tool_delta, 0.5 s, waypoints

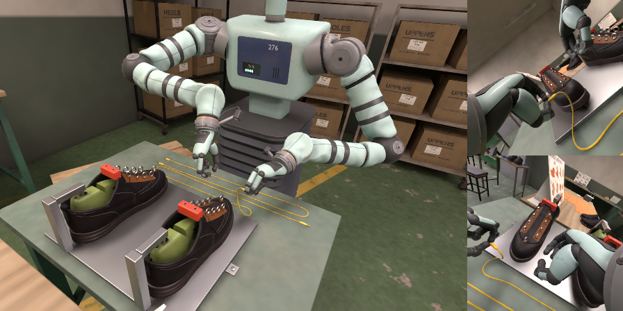R -32 386 560, 31 94 -16, -51 2 -86, 5, tips 15 27 90, 15 52 92, 5 36 62. L 63 414 515, -49 79 -38, 46 60 65, 0, tips 15 -32 90, 16 -44 91, 5 -38 55. Base. Camera 491, 3 50 86, 100 -6 0

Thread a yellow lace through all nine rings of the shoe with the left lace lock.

R500500500501499500501t499500501i500500500m500500500 L565477511519496508500t500498499i501502500m500500500 B500500500
